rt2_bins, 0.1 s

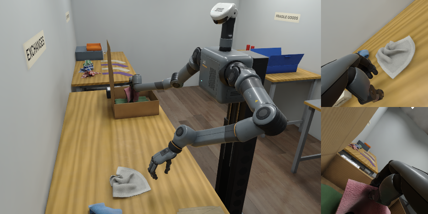R 434 -823 156, 2 -47 -89, 1 -89 47, 3, tips 15 33 124, 24 51 125, 6 54 126, -13 48 121. L 459 276 124, 0 0 -100, -100 -2 0, 40, tips 17 -19 124, 26 -75 124, 6 -75 124, -15 -75 121. Base. Camera 691 1153 860, -23 -88 -41, -97 25 1

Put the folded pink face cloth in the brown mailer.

0 128 133 126 127 128 127 255 128 128 128 128 128 128 128 128 128 128 128 128 128 128 128 128 128 128 150 128 128 128 128 128 128 128 128 128 128 128 128 128 128 128
